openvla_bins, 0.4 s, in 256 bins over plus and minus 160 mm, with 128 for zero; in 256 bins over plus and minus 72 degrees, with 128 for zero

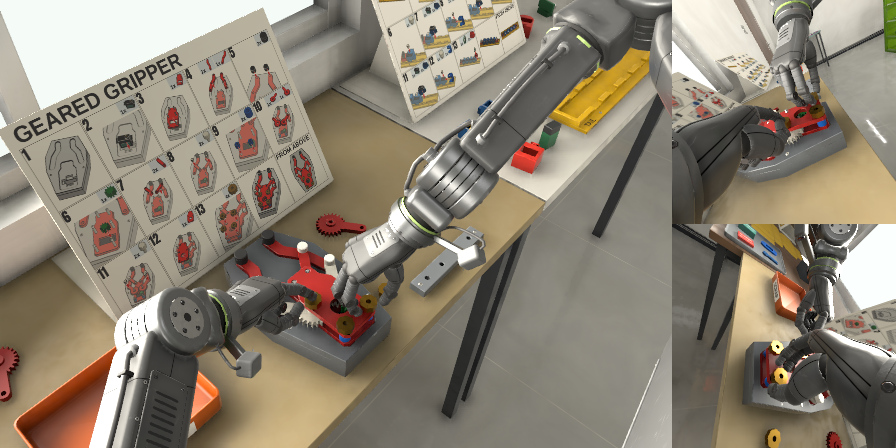R 43 99 768, 0 70 72, -97 18 -18, 25, tips 13 21 104, 21 58 105, 5 58 105, -8 34 51, -19 34 47. L -62 132 753, 31 59 74, -40 79 -46, 0, tips 27 -65 79, 24 -92 102, 4 -33 53, -8 -32 49, -19 -32 46. Base. Camera 701, 1 -69 -72

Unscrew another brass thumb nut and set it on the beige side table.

128 128 129 127 185 187 81 128 128 128 128 128 128 128 128 128 128 128 131 129 127 130 128 128 128 128 128 128 0 128 128 128 128 128 127 128 128 128 128 128 128 128 128 128 128 128 128
